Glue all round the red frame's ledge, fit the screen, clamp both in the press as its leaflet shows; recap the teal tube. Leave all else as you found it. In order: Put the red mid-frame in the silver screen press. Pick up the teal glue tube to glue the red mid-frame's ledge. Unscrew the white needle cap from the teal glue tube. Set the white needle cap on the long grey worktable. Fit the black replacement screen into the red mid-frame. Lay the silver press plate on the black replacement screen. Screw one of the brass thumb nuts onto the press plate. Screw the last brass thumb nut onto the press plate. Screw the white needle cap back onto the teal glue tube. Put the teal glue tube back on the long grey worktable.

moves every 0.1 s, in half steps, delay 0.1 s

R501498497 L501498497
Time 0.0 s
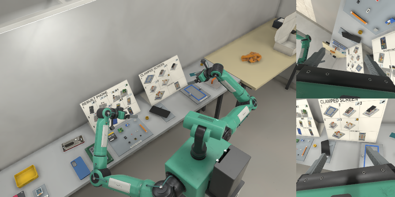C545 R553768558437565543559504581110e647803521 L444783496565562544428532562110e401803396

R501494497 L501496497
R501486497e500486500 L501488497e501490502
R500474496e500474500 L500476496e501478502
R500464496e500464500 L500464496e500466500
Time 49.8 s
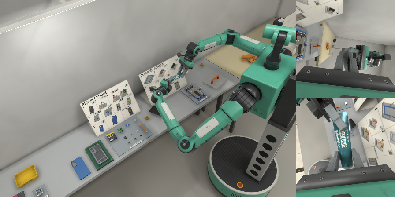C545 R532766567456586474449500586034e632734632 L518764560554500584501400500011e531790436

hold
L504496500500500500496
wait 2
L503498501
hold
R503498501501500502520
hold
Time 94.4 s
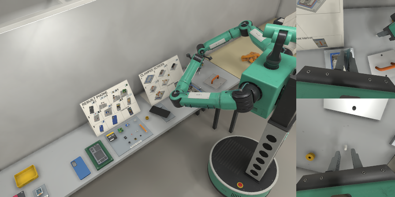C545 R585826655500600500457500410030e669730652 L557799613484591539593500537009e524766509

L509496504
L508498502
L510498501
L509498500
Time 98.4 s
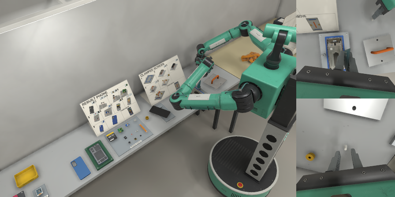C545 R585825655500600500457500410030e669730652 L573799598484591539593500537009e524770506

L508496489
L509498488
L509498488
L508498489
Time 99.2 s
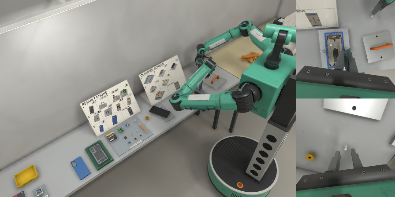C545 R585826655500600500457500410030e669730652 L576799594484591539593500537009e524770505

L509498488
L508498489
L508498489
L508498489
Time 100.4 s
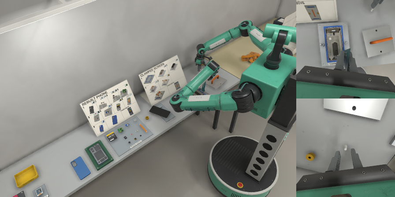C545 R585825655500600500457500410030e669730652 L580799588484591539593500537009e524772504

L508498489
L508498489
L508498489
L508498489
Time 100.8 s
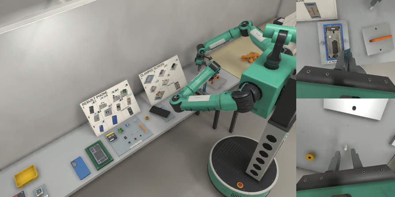C545 R585825655500600500457500410030e669730652 L582799586484591539593500537009e524772504

L506498490
L505498488
L502498487
L499498489
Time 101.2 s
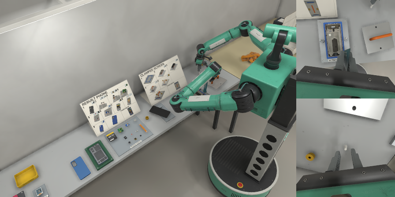C545 R585826655500600500457500410030e669730652 L583799584484591539593500537009e524772504

L497498490
L495498491
L493498492
L492498491
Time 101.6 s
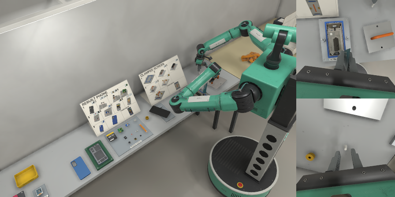C545 R585826655500600500457500410030e669730652 L582799582484591539593500537009e523772502

L492498491
L492498491
L492498491
L492498491
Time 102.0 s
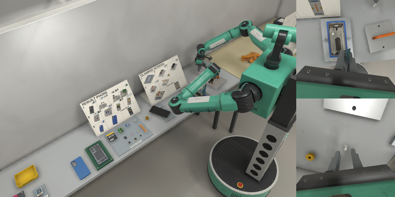C545 R585825655500600500457500410030e669730652 L580799581484591539593500537009e522772499

L491498491
L491498491
L492498491
L492496491
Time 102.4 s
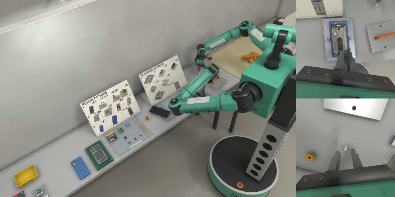C545 R585825655500600500457500410030e669730652 L578799579484591539593500537009e521772497

L492496491
L492498491
L493498492
hold
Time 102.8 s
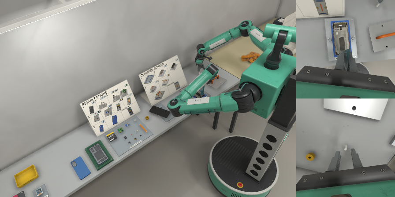C545 R585825655500600500457500410030e669730652 L576799578484591539593500537009e520771494

L498498497
L501498497
hold
L501498497500500500509
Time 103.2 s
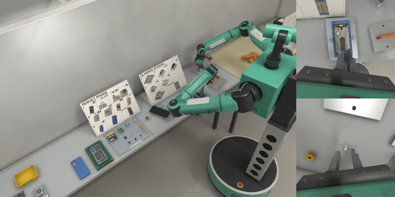C545 R585825655500600500457500410030e669730652 L576799577484591539593500537009e520771493

L497498495
L493498492502500499509
L493498492
L493496492
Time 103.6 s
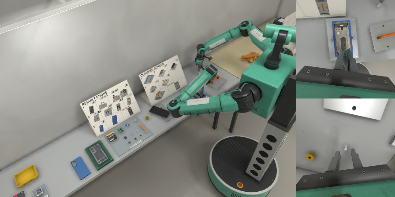C545 R585826655500600500457500410030e669730652 L575799577485591539593500537011e519771492

hold
L501496497
hold
hold
L498486497
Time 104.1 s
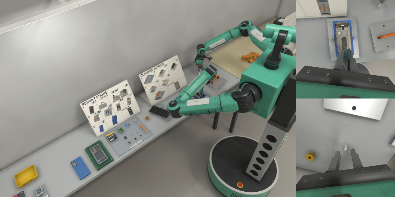C545 R585825655500600500457500410030e669730652 L574799576485591539593499537012e519771490

L492474491
L473466469e487486464
L455462445
L443462431
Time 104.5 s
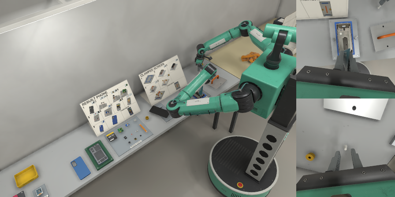C545 R585826655500600500457500410030e669730652 L571795574485591540593500537012e517768487

L441464432
L454474448
L472482467
L489490485
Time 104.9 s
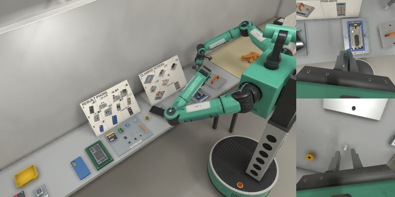C545 R584825655500600500457500410030e669730652 L560788561485590540593499537012e513762468

hold
L500498500
hold
hold
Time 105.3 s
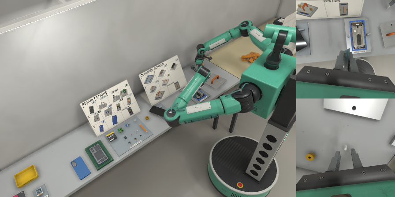C545 R585826655500600500457500410030e669730652 L558787558485591539593500537012e513761465

Re504524503
Re513540507
Re514550504
Re515550503
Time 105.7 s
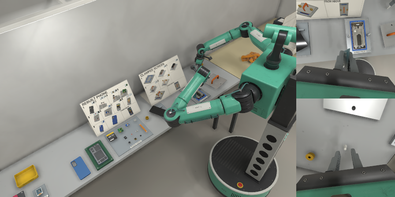C545 R584825655500600500457500410030e670734652 L558787558485591540593500537012e513761465

Re507542501
hold
hold
hold
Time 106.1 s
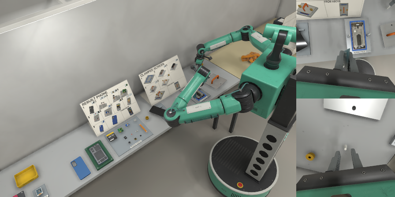C545 R584825655500600500457500410030e673741653 L558787559484591539593500537012e513761465

hold
R501496493500508500508 L491496489500496500500
R498494485500518500531 L477492476500492500500
R493488472499532498500 L456490458500486500500
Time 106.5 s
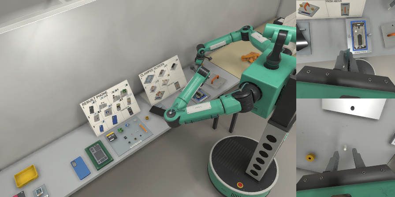C545 R584825654500600500454500411048e673741653 L556786557484591539592500539012e513761464

R488486463499546498530 L438488443500480500500
R484484456499556498500 L427486435500476500500
R484482452498562497510 L425486432500476500500
R486480451496566497500 L423484433498476501500
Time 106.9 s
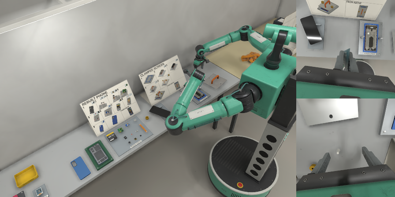C545 R581823646501600499426500433092e670741652 L542784545478591536585499552012e514756447

R486482451497566499500 L425484432499476503500
R486482451497566499500 L427484435501476502500
R485482449497566499500 L433486439500478500500
R483482450496564500500e480494493 L449490455498482501500
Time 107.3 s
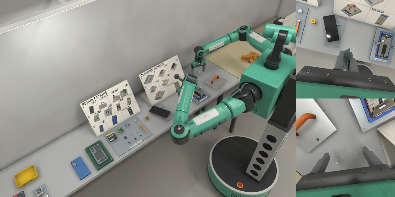C545 R578819635501600496403500476092e666740651 L526781531472590532575500566011e519749427

R484482452496564500500e478490494 L468492472498488501500e510492474
R485482453496566500500 L486494487e504502491
R484484452497566502500 Le499504503
R482480452497566502500
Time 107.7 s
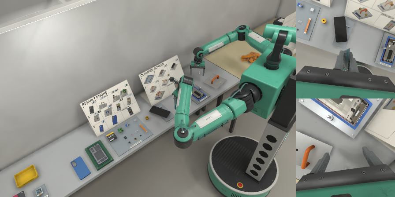C545 R574816626499600493402500519092e663738650 L520781526470591529570500572011e522746419

R484482452497566502500 L504498500
R484482452497566502500
R484482452498564501500
R485482453499566503500
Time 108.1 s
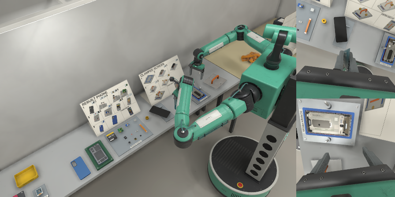C545 R570812614493599493426500567092e659736649 L520780526470591529570500571011e522746419

R484482452497566504500
R485482453497566504500
R483482454497566504500e472486486
R483482454500566504500
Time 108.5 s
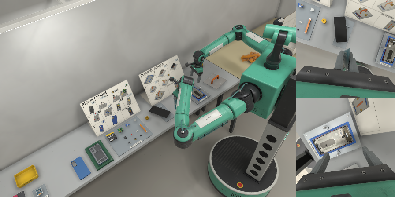C545 R566808604488599496466500594092e654735647 L520780526470591529570500571011e522746419

R485482453500566504500
R485482453500566504500
R484482456500564504500
R488484458499560503500
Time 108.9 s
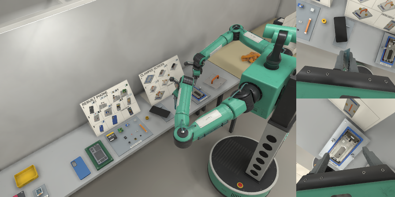C545 R561805594485599503515500599092e647731643 L520780526470591529570500571011e522746419

R488484463501554502500
R492488474501538502500
R497492483501524502500
hold
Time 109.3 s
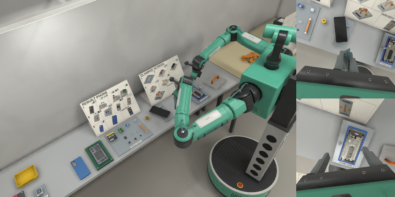C545 R559803587485599508547500588092e640730638 L519781526470591529570500571011e522746419

hold
hold
R502498499
hold
hold
